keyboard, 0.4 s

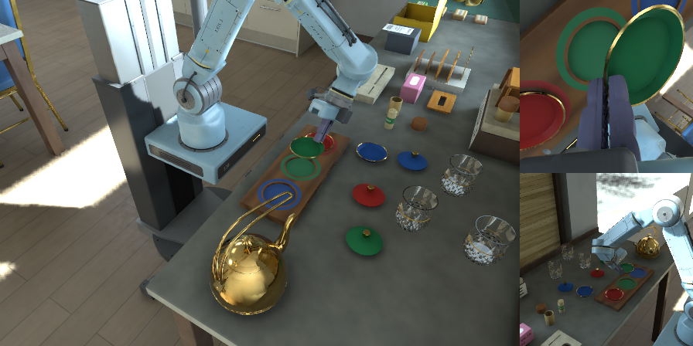R 155 552 732, -39 84 -36, -63 -54 -56, 3. Camera 660, 0 68 73, 100 -1 0

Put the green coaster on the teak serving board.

> a4 f49 w15 e6 x3
